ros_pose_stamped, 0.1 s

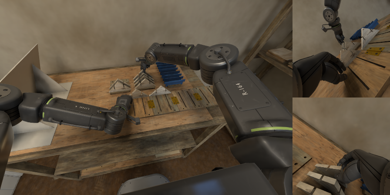R 719 -109 81, -1 17 -99, 100 0 -1, 17, tips 13 25 105, 20 54 106, 5 54 106, -9 34 56, -18 32 50. L 485 6 56, 40 -10 -91, -88 23 -42, 7, tips 12 -29 104, 20 -49 105, 6 -49 105, -8 -34 55, -18 -33 50. Base. Head -11 50. Camera 131 -15 526, 63 -12 -77, -19 -98 0
right_pose: {position: {x: 0.7194, y: -0.1091, z: 0.0807}, orientation: {x: -0.706, y: -0.704, z: -0.056, w: 0.062}}
right_gripper: {position: 0.0166}
right_thumb: {thumb_x: 0.0126, thumb_y: 0.0247, thumb_z: 0.1046}
right_index: {index_x: 0.0198, index_y: 0.0541, index_z: 0.1056}
right_middle: {middle_x: 0.0053, middle_y: 0.0537, middle_z: 0.1057}
right_ring: {ring_x: -0.0085, ring_y: 0.0338, ring_z: 0.0557}
right_little: {little_x: -0.0182, little_y: 0.0323, little_z: 0.0504}
left_pose: {position: {x: 0.4851, y: 0.0056, z: 0.0564}, orientation: {x: -0.597, y: 0.774, z: -0.168, w: 0.131}}
left_gripper: {position: 0.0070}
left_thumb: {thumb_x: 0.0124, thumb_y: -0.0295, thumb_z: 0.1045}
left_index: {index_x: 0.0198, index_y: -0.0489, index_z: 0.1054}
left_middle: {middle_x: 0.0055, middle_y: -0.0493, middle_z: 0.1051}
left_ring: {ring_x: -0.0084, ring_y: -0.0341, ring_z: 0.0551}
left_little: {little_x: -0.0180, little_y: -0.0331, little_z: 0.0499}
base: {forward: 0.0000, left: 0.0000, turn_left: 0.000}
head: {pan: -0.192, tilt: 0.872}

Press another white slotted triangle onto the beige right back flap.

right_pose: {position: {x: 0.7196, y: -0.1089, z: 0.0806}, orientation: {x: -0.706, y: -0.703, z: -0.057, w: 0.062}}
right_gripper: {position: 0.0123}
right_thumb: {thumb_x: 0.0126, thumb_y: 0.0277, thumb_z: 0.1046}
right_index: {index_x: 0.0198, index_y: 0.0501, index_z: 0.1057}
right_middle: {middle_x: 0.0053, middle_y: 0.0497, middle_z: 0.1057}
right_ring: {ring_x: -0.0086, ring_y: 0.0338, ring_z: 0.0562}
right_little: {little_x: -0.0180, little_y: 0.0323, little_z: 0.0505}
left_pose: {position: {x: 0.4852, y: 0.0056, z: 0.0565}, orientation: {x: -0.597, y: 0.774, z: -0.168, w: 0.131}}
left_gripper: {position: 0.0075}
left_thumb: {thumb_x: 0.0124, thumb_y: -0.0290, thumb_z: 0.1048}
left_index: {index_x: 0.0199, index_y: -0.0491, index_z: 0.1054}
left_middle: {middle_x: 0.0056, middle_y: -0.0494, middle_z: 0.1052}
left_little: {little_x: -0.0178, little_y: -0.0324, little_z: 0.0494}
base: {forward: -0.0001, left: -0.0002, turn_left: 0.000}
